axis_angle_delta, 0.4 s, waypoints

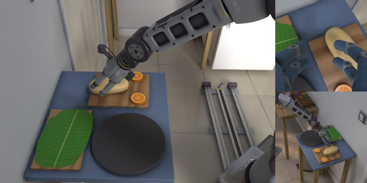R 554 -562 105, 23 -55 -80, -90 -42 3, 49, tips 18 -34 147, 18 31 146, -18 31 146, -18 -31 146. Base. Camera 888 32 697, -46 -56 -69, -77 63 0

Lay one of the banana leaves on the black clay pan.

position: 6.5 1.7 -3.4; rotation: 0.23 0.05 0.97 17.9; gripper: 5.4; thumb: 0.0 -0.2 0.0; index: 0.0 0.4 0.0; middle: 0.0 0.4 0.0; ring: 0.0 -0.3 0.1
base: 0.0 0.0 0.0
